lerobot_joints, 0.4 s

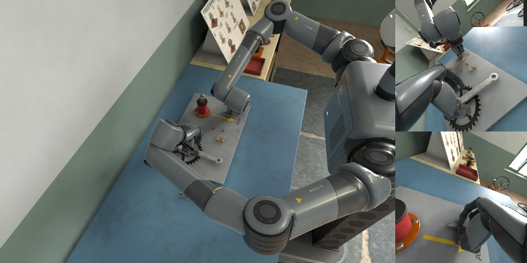R joints 92 52 -99 105 -96 99 5, 458 -164 847, 25 -2 -97, -35 -93 -7, 0, tips 18 35 107, 25 55 109, 6 44 70, -13 40 62. L joints 79 58 -83 76 -46 68 98, 562 91 923, 1 -1 -100, 23 97 0, 43, tips 17 -17 123, 26 -77 124, 6 -77 124, -13 -40 67. Torso joints 579. Camera 403 590 1682, 16 -59 -79, -97 -23 -3
{"right_j1.pos": 91.5, "right_j2.pos": 52.3, "right_j3.pos": -98.9, "right_j4.pos": 104.8, "right_j5.pos": -96.4, "right_j6.pos": 99.4, "right_j7.pos": 5.3, "right_grip.pos": 0, "right_thumb_x.pos": 17.5, "right_thumb_y.pos": 34.9, "right_thumb_z.pos": 107.1, "right_index_x.pos": 24.6, "right_index_y.pos": 54.7, "right_index_z.pos": 108.5, "right_middle_x.pos": 5.6, "right_middle_y.pos": 43.9, "right_middle_z.pos": 70.3, "right_ring_x.pos": -13.2, "right_ring_y.pos": 40.3, "right_ring_z.pos": 62.1, "left_j1.pos": 78.8, "left_j2.pos": 58.3, "left_j3.pos": -82.9, "left_j4.pos": 75.9, "left_j5.pos": -46.0, "left_j6.pos": 68.5, "left_j7.pos": 98.0, "left_grip.pos": 45, "left_thumb_x.pos": 17.0, "left_thumb_y.pos": -17.0, "left_thumb_z.pos": 123.4, "left_index_x.pos": 26.3, "left_index_y.pos": -76.7, "left_index_z.pos": 124.4, "left_middle_x.pos": 5.6, "left_middle_y.pos": -76.6, "left_middle_z.pos": 124.4, "left_ring_x.pos": -13.1, "left_ring_y.pos": -40.4, "left_ring_z.pos": 67.1, "t1.pos": 579.2}

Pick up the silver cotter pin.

{"right_j1.pos": 92.5, "right_j2.pos": 53.1, "right_j3.pos": -98.3, "right_j4.pos": 105.5, "right_j5.pos": -95.6, "right_j6.pos": 100.3, "right_j7.pos": 5.0, "right_grip.pos": 0, "right_thumb_x.pos": 17.5, "right_thumb_y.pos": 37.3, "right_thumb_z.pos": 106.2, "right_index_x.pos": 24.6, "right_index_y.pos": 51.5, "right_index_z.pos": 107.7, "right_middle_x.pos": 5.6, "right_middle_y.pos": 43.9, "right_middle_z.pos": 67.9, "right_ring_x.pos": -13.2, "right_ring_y.pos": 41.3, "right_ring_z.pos": 60.7, "left_j1.pos": 77.9, "left_j2.pos": 58.0, "left_j3.pos": -83.1, "left_j4.pos": 75.9, "left_j5.pos": -46.3, "left_j6.pos": 67.7, "left_j7.pos": 97.5, "left_grip.pos": 45, "left_thumb_x.pos": 16.6, "left_thumb_y.pos": -17.0, "left_thumb_z.pos": 123.7, "left_index_x.pos": 26.1, "left_index_y.pos": -76.8, "left_index_z.pos": 124.3, "left_middle_x.pos": 5.6, "left_middle_y.pos": -76.6, "left_middle_z.pos": 124.3, "left_ring_x.pos": -13.0, "left_ring_y.pos": -40.2, "left_ring_z.pos": 66.6, "t1.pos": 579.1}
